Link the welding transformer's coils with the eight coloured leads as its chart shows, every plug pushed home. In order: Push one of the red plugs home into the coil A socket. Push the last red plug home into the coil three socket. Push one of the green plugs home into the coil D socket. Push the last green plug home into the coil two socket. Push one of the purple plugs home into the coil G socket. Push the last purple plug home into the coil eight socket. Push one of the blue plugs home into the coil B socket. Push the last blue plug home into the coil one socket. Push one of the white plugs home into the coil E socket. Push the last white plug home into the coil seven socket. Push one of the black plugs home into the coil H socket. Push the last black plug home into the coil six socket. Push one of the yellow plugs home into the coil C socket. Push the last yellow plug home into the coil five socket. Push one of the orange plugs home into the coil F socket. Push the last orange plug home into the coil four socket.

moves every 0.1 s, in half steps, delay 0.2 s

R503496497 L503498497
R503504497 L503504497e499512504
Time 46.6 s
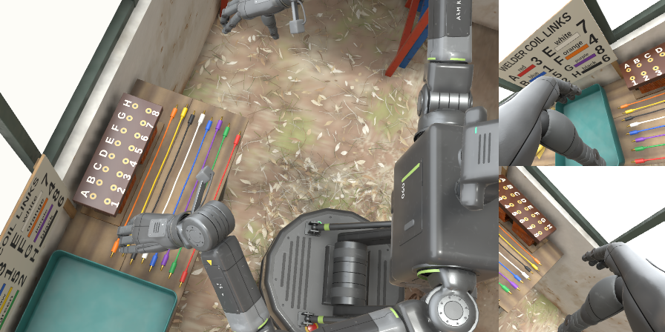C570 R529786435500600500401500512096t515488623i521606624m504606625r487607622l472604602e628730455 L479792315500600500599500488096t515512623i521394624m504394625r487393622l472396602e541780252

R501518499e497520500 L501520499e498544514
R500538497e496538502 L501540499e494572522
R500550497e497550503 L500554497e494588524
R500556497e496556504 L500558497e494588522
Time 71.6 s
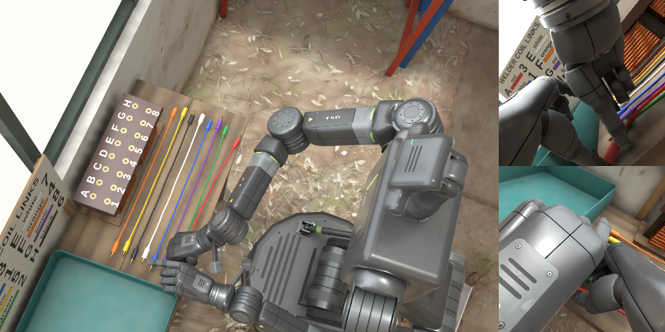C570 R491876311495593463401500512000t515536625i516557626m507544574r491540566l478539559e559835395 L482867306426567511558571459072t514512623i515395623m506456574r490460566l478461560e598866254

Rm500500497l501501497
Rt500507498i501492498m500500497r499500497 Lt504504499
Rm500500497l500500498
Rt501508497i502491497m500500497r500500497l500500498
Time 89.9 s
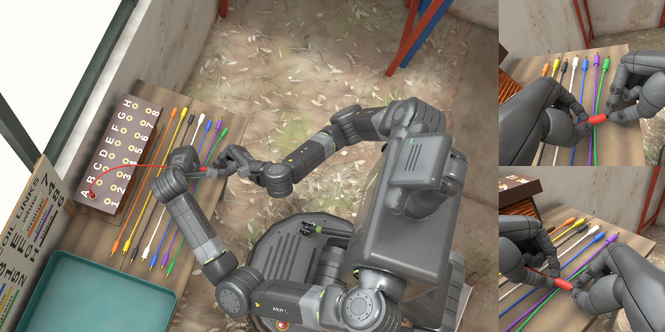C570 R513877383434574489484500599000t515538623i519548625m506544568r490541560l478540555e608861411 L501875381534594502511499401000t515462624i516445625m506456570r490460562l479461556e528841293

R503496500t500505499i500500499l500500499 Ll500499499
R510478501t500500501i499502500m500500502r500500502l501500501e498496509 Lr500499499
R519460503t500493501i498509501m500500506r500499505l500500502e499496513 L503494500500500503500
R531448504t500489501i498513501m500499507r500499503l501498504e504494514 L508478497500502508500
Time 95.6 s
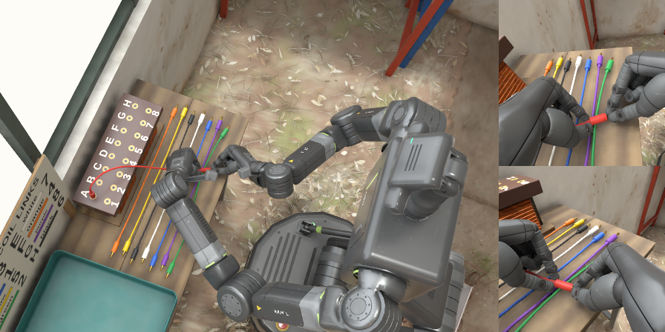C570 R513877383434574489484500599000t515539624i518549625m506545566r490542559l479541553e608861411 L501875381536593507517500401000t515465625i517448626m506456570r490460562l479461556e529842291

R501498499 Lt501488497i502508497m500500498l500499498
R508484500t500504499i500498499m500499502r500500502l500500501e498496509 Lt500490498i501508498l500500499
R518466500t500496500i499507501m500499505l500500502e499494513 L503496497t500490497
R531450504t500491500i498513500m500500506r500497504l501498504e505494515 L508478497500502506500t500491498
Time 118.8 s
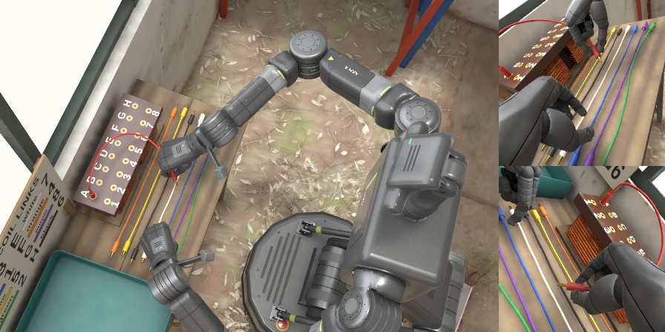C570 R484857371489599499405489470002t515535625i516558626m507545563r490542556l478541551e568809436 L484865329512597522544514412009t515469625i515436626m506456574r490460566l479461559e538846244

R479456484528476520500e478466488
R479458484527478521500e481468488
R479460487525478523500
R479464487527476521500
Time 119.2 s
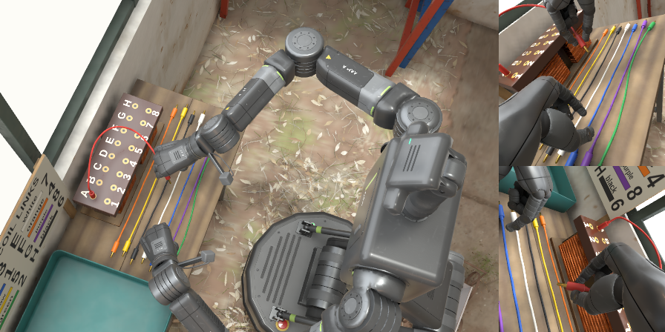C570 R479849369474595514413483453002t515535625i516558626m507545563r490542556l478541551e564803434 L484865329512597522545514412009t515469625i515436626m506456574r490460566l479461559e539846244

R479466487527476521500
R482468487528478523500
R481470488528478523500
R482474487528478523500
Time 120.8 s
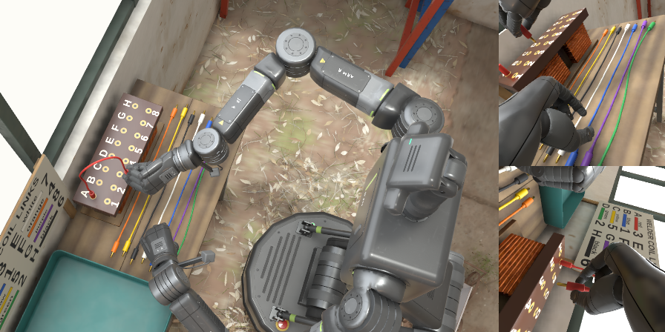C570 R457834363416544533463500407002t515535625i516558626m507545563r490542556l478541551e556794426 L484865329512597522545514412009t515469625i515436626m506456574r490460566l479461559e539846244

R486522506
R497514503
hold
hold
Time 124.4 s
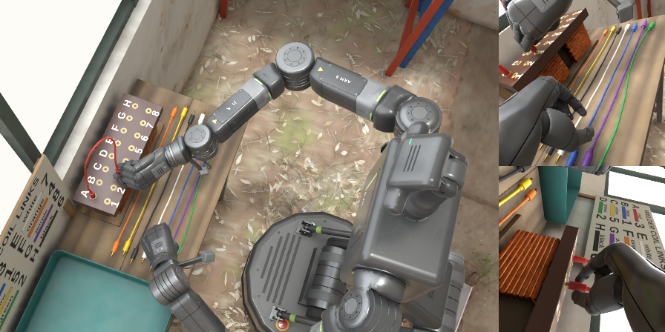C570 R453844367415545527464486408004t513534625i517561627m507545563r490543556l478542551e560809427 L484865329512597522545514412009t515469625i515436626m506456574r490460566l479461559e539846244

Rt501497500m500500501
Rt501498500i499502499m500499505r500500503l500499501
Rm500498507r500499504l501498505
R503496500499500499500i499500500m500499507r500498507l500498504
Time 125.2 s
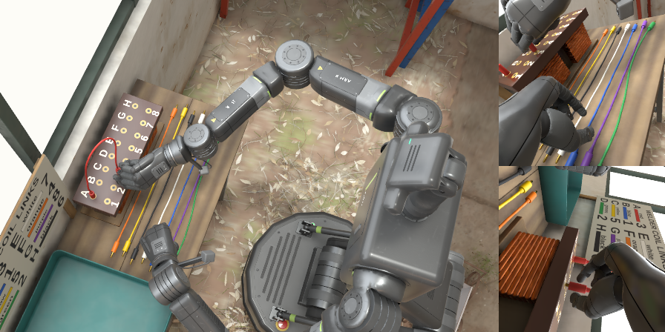C570 R453842366417549526464489407008t514531624i516563625m506544572r490541563l479539557e558803427 L484865329512597522545514412009t515469625i515436626m506456574r490460566l479461559e539846244

R500476500506498473500
R500480503505500480500r500499501
Rr500499501
hold
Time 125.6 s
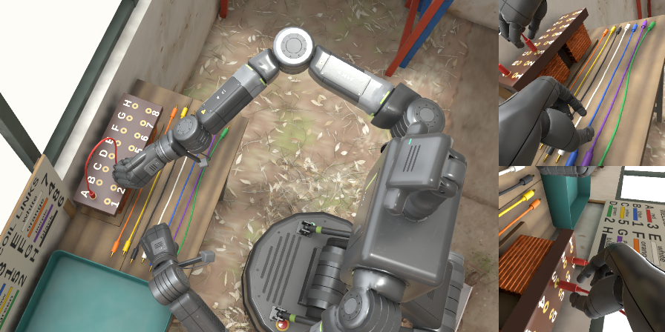C570 R453839366426561528464499407007t515531624i516563625m506544574r490541565l479539559e553781421 L484865329512597522545514412009t515469625i515436626m506456574r490460566l479461559e539846244

hold
R504496501499500499500
Rt500505500i500495500
hold
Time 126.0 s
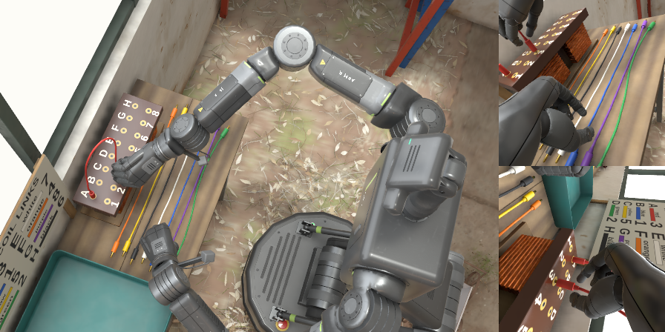C570 R453838366427563528464500407007t515531624i516563625m506544574r490540566l479539560e553779421 L484865329512597522545514412009t515469625i515436626m506456574r490460566l479461559e539846244

Ri501495500
R501498501t500504500i501495500
Rt500504500i501495500
Rt500504500i500495500
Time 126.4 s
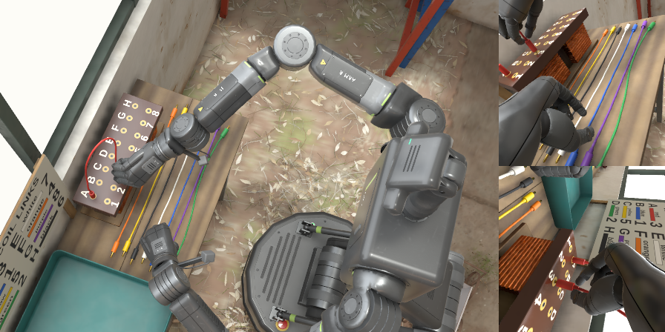C570 R453838366428563528464500407000t515536624i516557626m506544574r490540566l479539560e553779421 L484865329512597522545514412009t515469625i515436626m506456574r490460566l479461559e539846244

Rt500505498i500494498
Rt501514495i502485494m500500498r500500498l500500498
Rt502522491i504478490m500500497r500500497
Rt502523491i504477490m500500497l501500497
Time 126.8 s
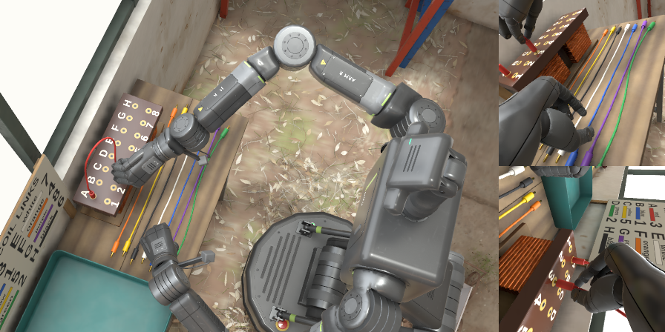C570 R453838366428563528464500407000t515537624i516554626m506544574r490540565l479539559e553779420 L484865329512597522545514412009t515469625i515436626m506456574r490460566l479461559e539846244

R503500503m500500497r500500497
R503502503m500500497r500500497l501501498
R503506503m500500497l500500498
R504510504m500500497r500500497l500500498
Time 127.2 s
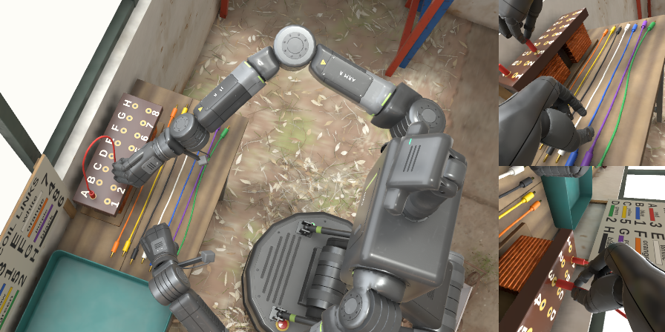C570 R453838366427563528464500407000t516538624i517554626m506544570r490540561l479540556e553779421 L484865329512597522545514412009t515469625i515436626m506456574r490460566l479461559e539846244

R503514505
R505518507m500500497r500501497l500501498
R505522510
R506526511m500500497l500501498
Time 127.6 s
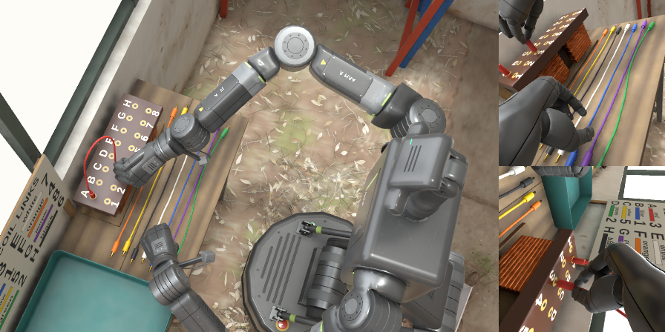C570 R453839366427562528464499407000t514538624i517554626m506544566r490541558l479540554e553780421 L484865329512597522545514412009t515469625i515436626m506456574r490460566l479461559e539846244

R505526510e499508499
R502526507m500501498r500501499l500501498
hold
R499518507
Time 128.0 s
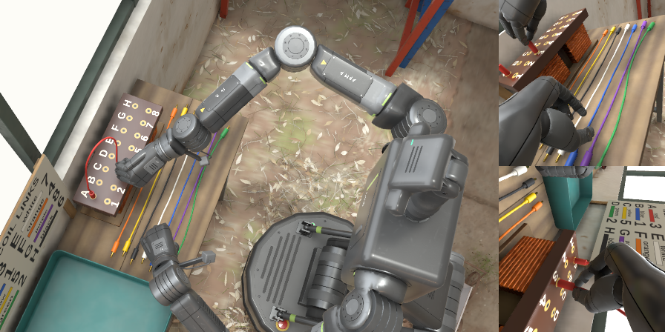C570 R453840366427562527464499407000t514539624i517554626m506544563r490541557l478541552e553781421 L484865329512597522545514412009t515469625i515436626m506456574r490460566l479461559e539845244

Rr499501499
hold
hold
R502506504i504478490
R503496503t503514495i502486494m500500502r500499502l500499501
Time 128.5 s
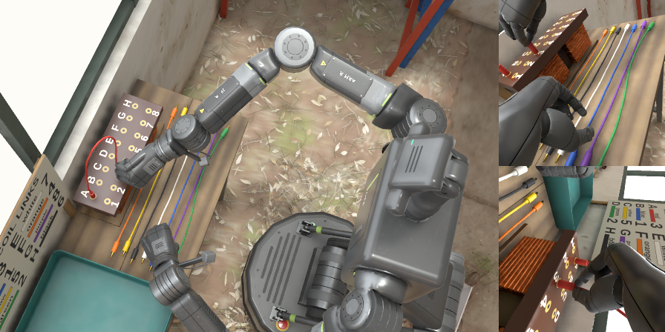C570 R453840366427562527464499407000t514539624i517554626m506545563r490543556l478542551e553781421 L484865329512597522544514412009t515469625i515436626m506456574r490460566l479461559e539846244

R501494501t502501499i500499498m500499507r500499504l501498505
R504492501t502499500i500502499m500500507r500498508l501497506
R521480495t501493500i499508500m500499505l501499507
R540466488t500496500i499505500m500500502r500500504
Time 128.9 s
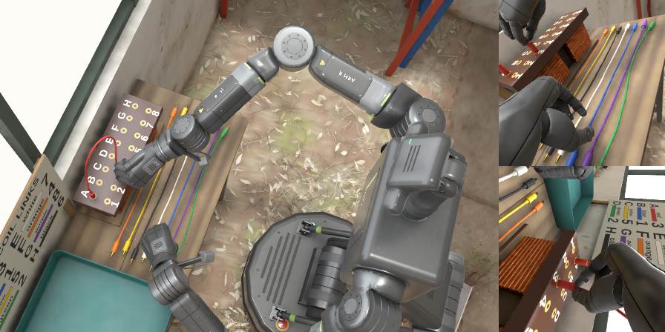C570 R453840366428563528464500407000t515537624i516556625m506544569r490541560l479539555e553779421 L484865329512597522545514412009t515469625i515436626m506456574r490460566l479461559e539846244

R562452485497502500500t500495500i499505500m500500502r500500502
R573448490493506496500t500498500i500502500m500500502r500500502l500500501
R568464508483512492500t500499500i500501500m500500502
R557486527474518487500m500500502
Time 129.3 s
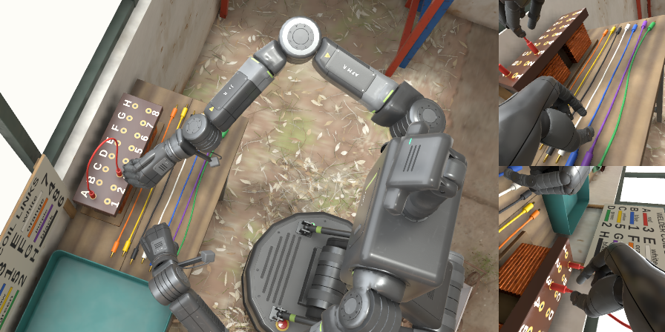C570 R463832364428564528462498407006t515532624i515561625m506544572r490541565l479539559e557776427 L484865329512597522544514412009t515469625i515436626m506456574r490460566l479461559e539846244

R546506541469522486500
R542510546468524485500
R542510546468522485500m500499501e542520546
R541510544469522486500e542514540
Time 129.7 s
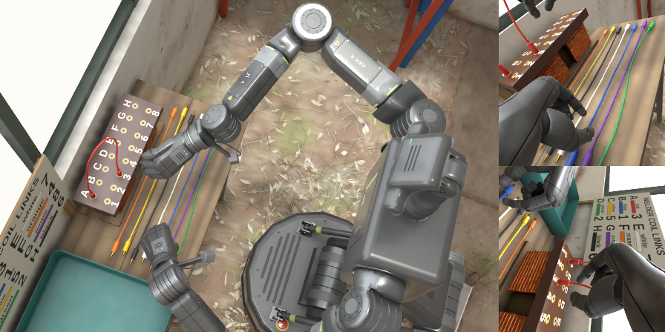C570 R473832370438575524449485415006t515532624i516562625m506544574r490540566l478539559e565780437 L484865329512597522545514412009t515469625i515436626m506456574r490460566l479461559e539846244

R541510544469522486500e543518539
R539510546471522485500
R541514547469522483500
R539512546469522486500
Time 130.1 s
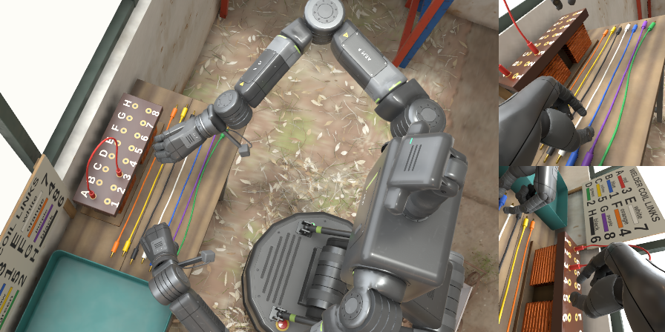C570 R481835379449585516435474428006t515532624i516561625m506543575r490540566l478539559e574783445 L484865329512597522545514412009t515469625i515436626m506456574r490460566l479461559e539845244

R542516546469524486500
R541514544469522486500
R542518546469522486500
R539518546469522486500t500502500i500498500 L504498504499498499500t500499500i500502500
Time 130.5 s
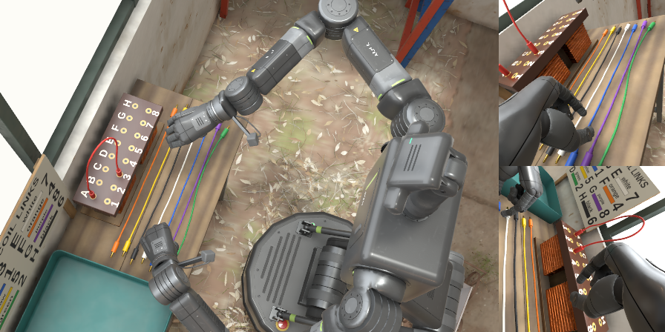C570 R490838387459591504423468445006t515532624i516562625m506543575r490540566l478539559e584788452 L484865329512597522545514412009t515469625i515436626m506456574r490460566l479461559e539846244

R539522546469522486500t500504500i500496500 L514492526500492497500t501494499i501506499m500500499r500500499l500500499
R539520546469522486500t500504500 L527486557501482496500t500499500i500501500m500501500r500500501l500500501
R541522547469522486500t500504500i500496500 L541480583502474491500r500500501l500500501
R542524546469522486500t500504500i501496500 L549478598501468490500m500500501
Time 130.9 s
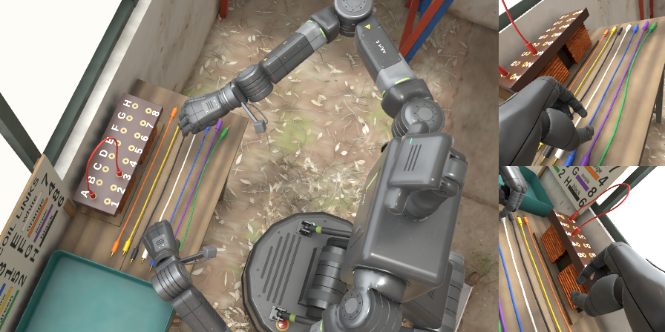C570 R497842396467594490413466465001t515535624i516558625m506543574r490540566l478539559e596792457 L486864334513597523550513414004t516466624i516439625m506456574r490460566l479461559e539847247

R542526546468522485500t500504500i501496500 L551476605501466490500
R541528544468522485500t500504500i501496500e555500514 L553480606502466491500
R541530547469522486500t500504500i500496500 L553484606502466491500r500500499
R541530544471522487500t500501500 L554488605501466490500e508516599
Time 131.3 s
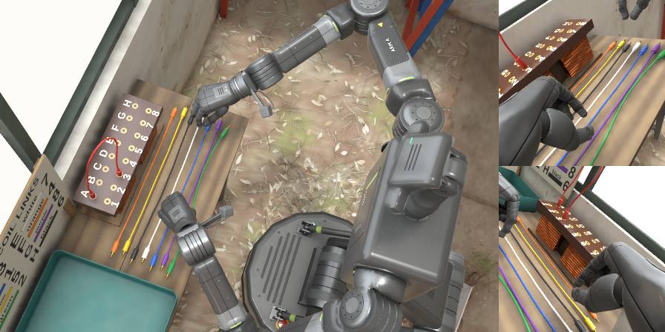C570 R506848405474593474406470486000t515540624i517554625m506543574r490540566l478539559e607794460 L496860355514595526568510427007t515468625i515437626m506456575r490460567l479461560e539852263

R542532546471522485500t500505498i500494498m500500499r500500499l501500499 L555490606502464489500e494496588
R541532544471522485500t501510497i502490497m500500497r500500497l501500497 L554496605501464490500e479480575
R541532542469522486500t501506498i501494498 L552502603502464491500e485480583
R541534542469522486500i501496499m500500497r500500497l500500497 L552506603502466491500e510490597
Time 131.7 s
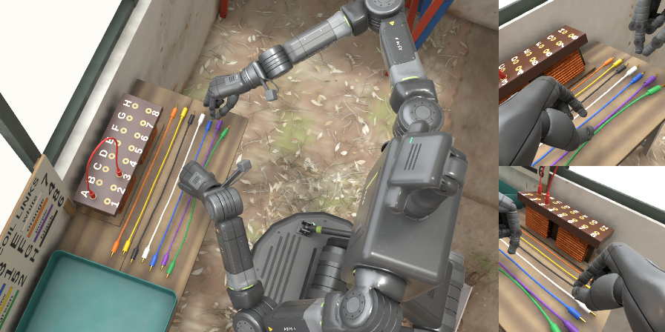C570 R514854414478589459403478505000t515541624i517552626m506543573r490540565l479539558e616794462 L506859376514594531584505446007t515468625i515437626m506456575r490460566l479461560e538852280

R544534544469522486500t500505499i500495499m500500497r500500497 L549516598502470491500e527496599
R542532543469522486500t500506499i500497499r500501499l500501499 L545524588502474491500e516486581
R539540535471522487500t501507498i501495498 L530538562501484496500e500482545
R531548522474518487500t501506498r500501500 L518542537501492499500e490484518
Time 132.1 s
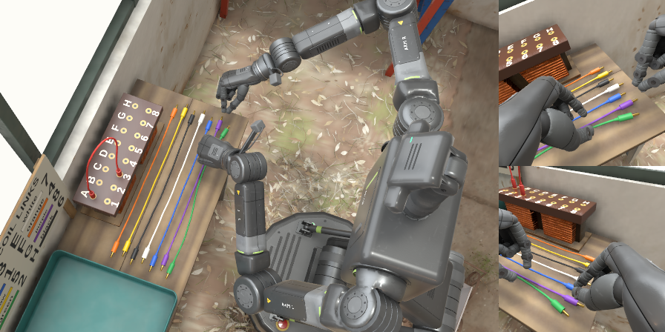C570 R522861422479580445403491523000t515541625i517552626m506543569r490540561l479539555e625794462 L516862396513593534593500464007t515468625i515437626m506456575r490460566l479461560e540850298

R514552502484512491500i501495498m500501499 L506530514e492492503
R502546483r500500499
R496528480 L500500497
Rt500505498
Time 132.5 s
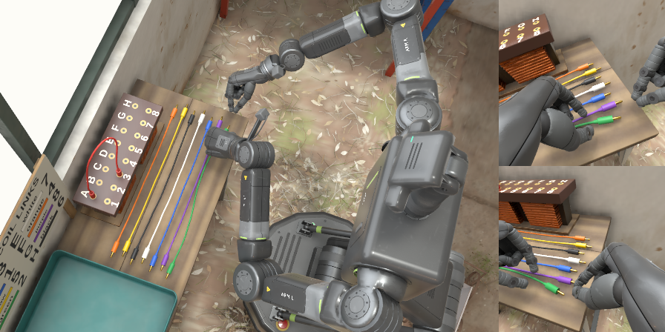C570 R525871423478574437405500532000t515541624i517552626m506544568r490541561l479540555e625797461 L518868401512593535595500468007t515468625i515437626m506456575r490460566l479461560e539848300

hold
R500496497i501495499l500500499
Rt501504499i501496499
hold
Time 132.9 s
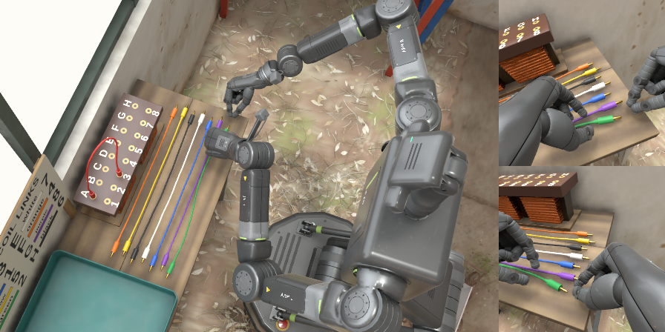C570 R525872423478574437405500532000t515542624i517553626m506544568r490541561l478540555e624798461 L518868401512593535595500467007t515468625i515437626m506456575r490460566l479461560e538848300

hold
Rt500503499i500500499l501500501
R500498494t500502499i500501500m500499502r500500502l501499502 L500496497
Rm500499504r500500503l501499503
R500496494r500499503
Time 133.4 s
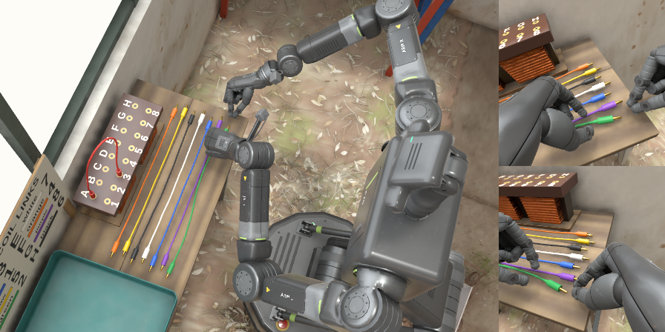C570 R525872423478575437405500532000t515539625i517550625m506544568r490541561l479540555e624798461 L518868401512593535595500467007t515468625i515437626m506456575r490460566l479461560e539848300

Rt500504499l500500502 L500498497
R501496496r500500501
hold
Rm500500501
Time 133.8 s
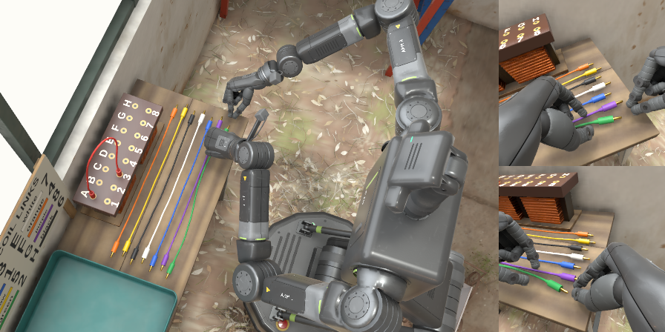C570 R525872422478575437405500532000t514539625i518550625m506543572r490540564l479539558e624798461 L518868401512593535595500467007t515468625i515437626m506456575r490460566l479461560e538848300

Rt500503498
Ri500502500
R498500487497502500500i500501500e486490501 L500500500500502500500
R495502479497504500500t500506498i500499499m500500499l500500499 L500500503500506500500
R498502485500506500500m500500498r500500498l500500498e452446503 L500502503500508500500e486490498
R501496496501508501500m500500497r500500497e456440501 L500502503501508501500e483488495
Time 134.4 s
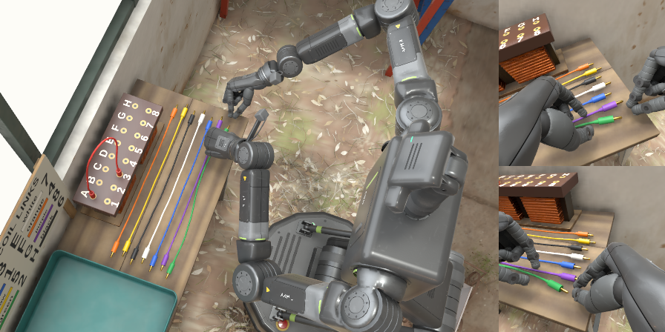C570 R525872421478574436406500533000t514539624i518550625m506543573r490541564l479539558e621796462 L518868401513593535594500467007t515468625i515437626m506456575r490460566l479461560e538848300

R503494497501508501500m500500497l500501498e472458499 L499504504501508501500e484488497
R504500493501508499500r500501498e484482499 L500502506501508499500e487490499
R502504486501512499500m500501498e483490498 L499506507500512500500e486490501
R499506477500520500500i501500500l501500499e471490496 L499510513500520500500
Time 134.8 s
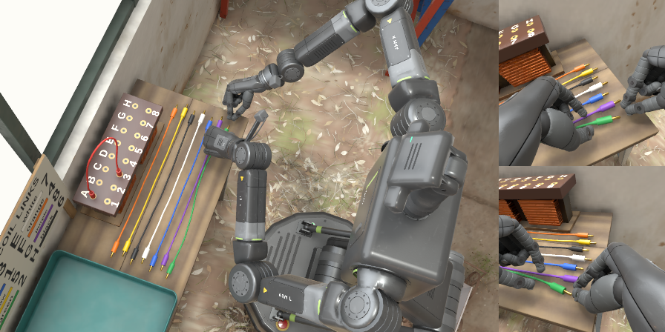C570 R524872420474574438408499538000t514539624i517549625m506543570r490541562l478540556e614787462 L517869402514593535592500461007t515468625i515437626m506456575r490460566l479461560e535845299

R497510473500524500500t501505499e463494494 L498516517500524500500
R500514479501520499500e470502495 L498518511500520500500
R501518487501514499500i500501500e481512497 L500522506500512500500
R501518493t500504498m500500501e496522499 L500520500
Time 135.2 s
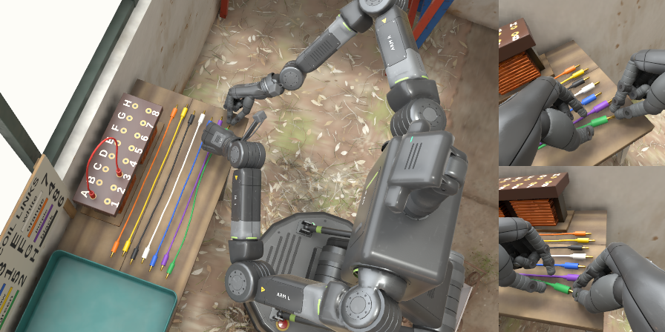C570 R523875417466574442414500551000t514539624i518550625m506544568r490541561l479540555e608786461 L517872405519593532586500449007t515468625i515437626m506456575r490460566l479461560e533843299

R501514496i500502500r500500501l500500501 L501518499
L501516499
Rt500509497i500497498 L500516497
Rt500511497i500495497m500500497r500500498l500500498 Li500501500
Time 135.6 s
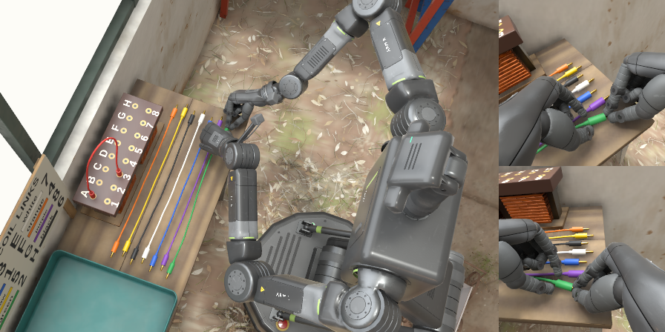C570 R523877416464574443415499553000t515539624i518549625m506544569r490541561l479540555e608788461 L517876406520593531585500447007t515468625i515437626m506456575r490460566l479461560e534844299

Rt501511497
Ri500494498m500500497r500500497l500501498 L500504497500500500500
Rt501511498i500495498m500500497r500501497l500501498 Li500501500
Rt501510498 Lt500499500i500501499
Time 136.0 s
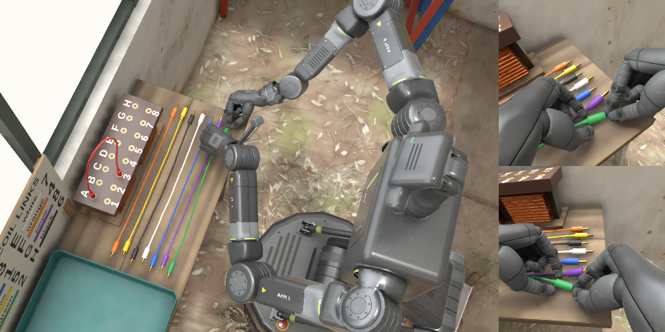C570 R523877416464574444415499553000t514539624i518549625m506544566r490541560l478540554e608788461 L517877406520593532585500447006t515468625i516438626m506456575r490460566l479461560e534845299

Rt501508499i500497499m500500499r499501499 L501502499
Rt501511497i501493497m500500501r499500501 L501494499
Rl501500501 L501488499t499500500i499500500
Rt501511497i501491497 L499486499
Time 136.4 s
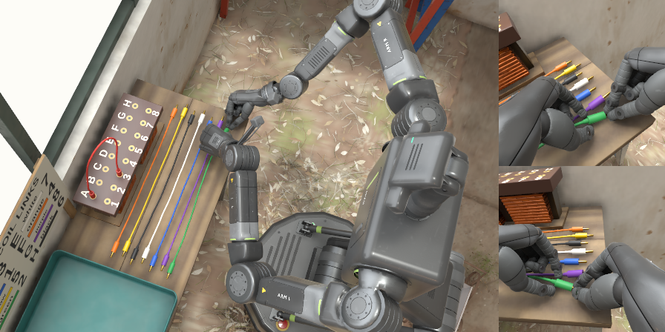C570 R523877416464574444415499553000t514540625i517550625m506544564r490542557l478541552e608788461 L517877406520593532585500447005t515467624i516440625m506456575r490460566l479461560e534845299

Li500499501
hold
Lt500496500i500503500
Lt500494500i500506500
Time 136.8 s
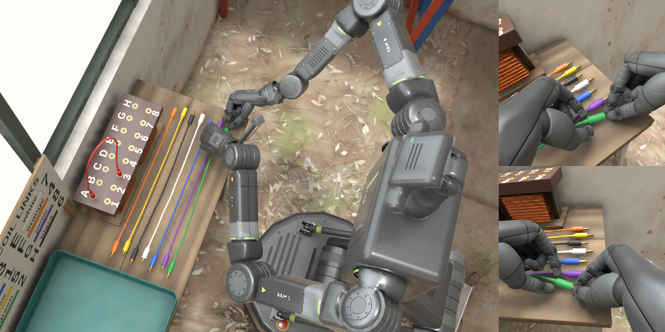C570 R523877416464574443415500553000t515541625i517551626m506544565r490542559l479541553e608788461 L517875406520593532585500447005t515468625i515439626m506456575r490460566l479461560e534844299

hold
Lt500495500i501506500
Lt501497499i501504499m500500499l500500499
L501500499t501493497i501507497m500500497r500500498l500500498
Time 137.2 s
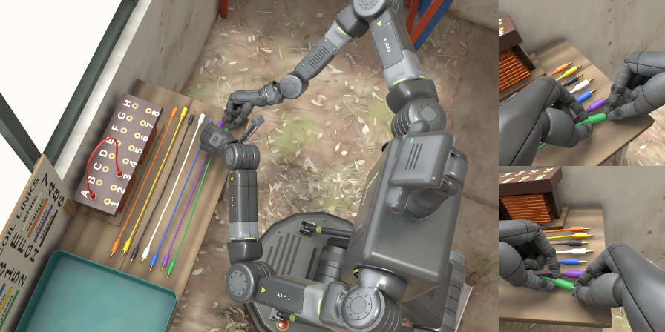C570 R523877416464574443415499553000t514541625i517551626m506544565r490542559l479541553e608788461 L517875406520593532585500447000t515463625i516442626m506456575r490460566l479461560e534844299

Lt501490497i502510497r500500497l501500497
Lm500500497r500500497
Lm500500497r500500497l501499497
Lt500490497i501511496m500500497r500500497
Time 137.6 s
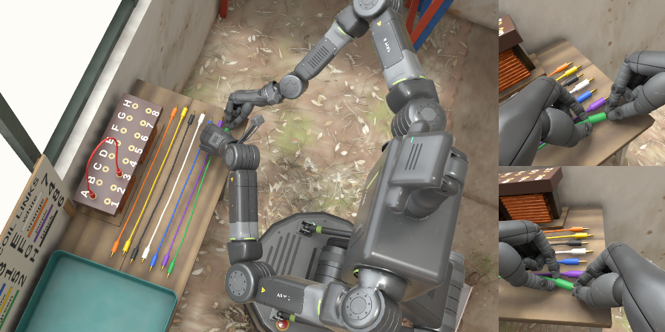C570 R523877416464574443415500553000t514541625i517551625m506544565r490542559l479541553e608788461 L517876406520593532585500447000t515462624i516444626m506456572r490460564l479461558e534844299

Lt500489497i501512496m500500497r500500497l500500498
Li502512496m500500497r500500497l500500498
R503492503t501508498i501494498m500500502r500500501 Lt501491497i502510497m500500497l500500498
R508474509t501499499i500503500m500499505r501498503l500500502 L501498499t501490496i502512496m500500497r500499498l500499498
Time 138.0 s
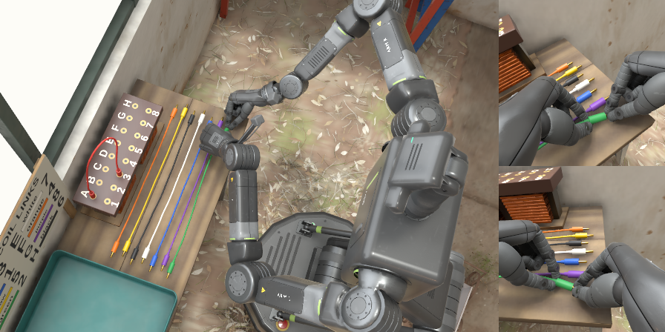C570 R523877416464574443415499553000t514541625i517551625m506544565r490542559l479541553e608788461 L517875406520593532585500447000t515462625i516444626m506456568r490460560l479461555e534844299

R514456520t501491499i498512501m500499508r500500504l501498505 L504486498499504504500t501490497m500500497l500499498
R520446526t501490499i498511500m500500507r500501504l500499504e558476507 L511468497496508510500t500493498i501508498m500499498
R521450527i499511500r500501503e567486506 L514450494495514517500m500500501r499499500l500499500
R518460524r500500502l500500502e558492504 L515438492491518522500l500500501
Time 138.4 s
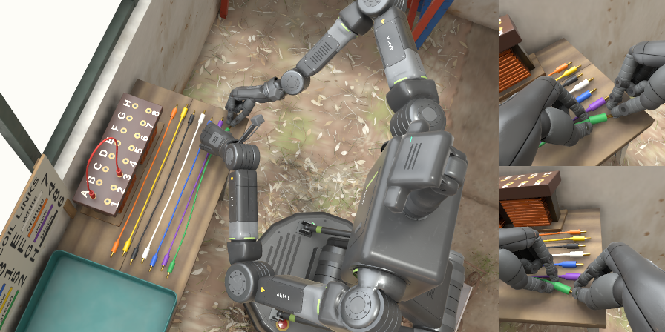C570 R525872419464574444415500553000t515537624i516555626m506543572r490541562l479540557e615784462 L517874406519593531584501446000t515462625i516445626m507456564r490459558l479459552e533844299

R511474515e537500501 L507434493490522526500t501492498r500499501
Rr500499501 L501432493489524528500
R501496499r500499501l500499501 L494434492490526529500
L494436492489526530500
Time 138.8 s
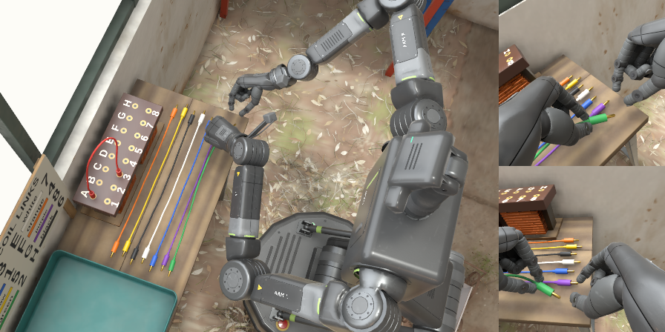C570 R528865424464574443415500553008t515531624i516563626m506544574r490542565l479540559e623783462 L519863404507597524576510435000t515462625i516445627m507456566r490458558l478459553e528838300

Rr500499501 L491438492489526530500e466448505
L493436493489526530500
R492494491503494500500 L492436491490526529500
R480492480507486501500 L492438491489526528500
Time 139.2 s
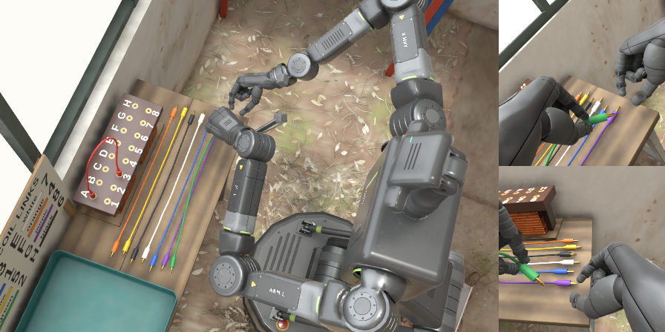C570 R528865423464574443415500553008t515531624i516563626m506544574r490540566l478539560e623783462 L517851403491598516560519422000t515462625i516445627m507456566r490458559l478459553e521828300

R467488465514478502500 L487440488487526529500
R458488457519472503500 L484442485489524530500
R454486453520466505500 L479446481489524530500
R452486452520466505500 L475450480490526529500
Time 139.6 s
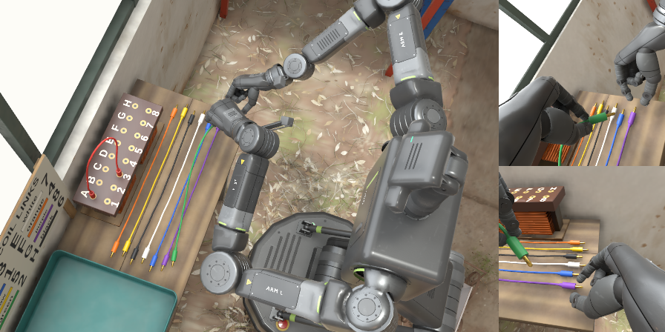C570 R524864419470577444410496544008t515531624i516563626m506544574r490540566l478539560e614780461 L514839401474596512541522411000t515462625i516445627m507456566r490458559l478459553e516819300

R453484450520466505500 L469452478489526530500
R453484450520466505500e425468476 L463458472489526530500
R453484450520466505500 L453464466489526530500
R453486450521466503500 L444472461490526529500e477462445
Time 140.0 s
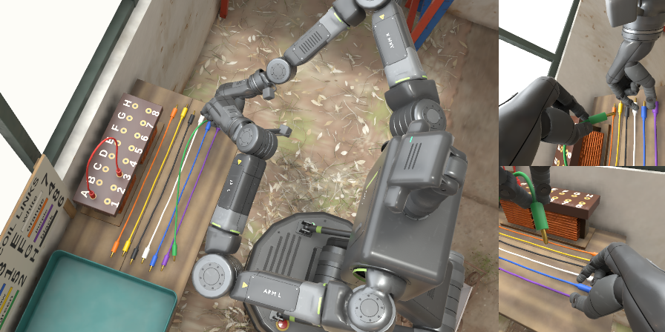C570 R513862409481585450402488518008t515531624i516563626m506544574r490540566l478539560e599775457 L507828397454588511518521404000t515462625i516445627m507456566r490458559l478459553e511810295

R452484449520466505500 L431478454490524529500
R455484449520466505500 L421486448490524529500
R455486449520466505500 L412492443489526530500
R453486450522466506500 L407496439489526530500t501491497i502509497m500500501r500500501l501500501
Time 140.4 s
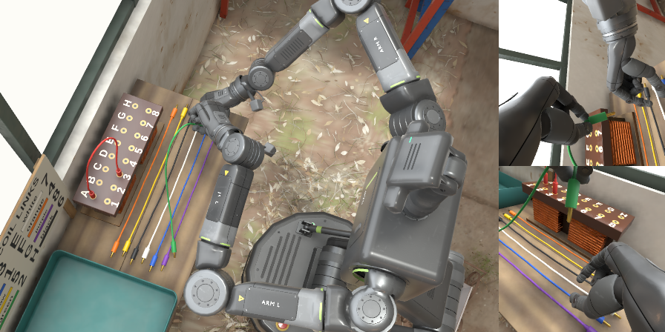C570 R505860401488590458401485496008t515531624i516563626m506544574r490540566l478539560e586771451 L495824390441580513500516401000t515462625i516445627m507456566r490458559l478459553e507804283

R455486451520468505500 L410496438490524529500
R458486454520468505500e454506470 L410496441490524529500i501509497e500490455
R467488459516474503500e465512476 L425496449491522525500t500492498e501474445
R476492470511482502500e475516483 L440498459494516519500e500470457
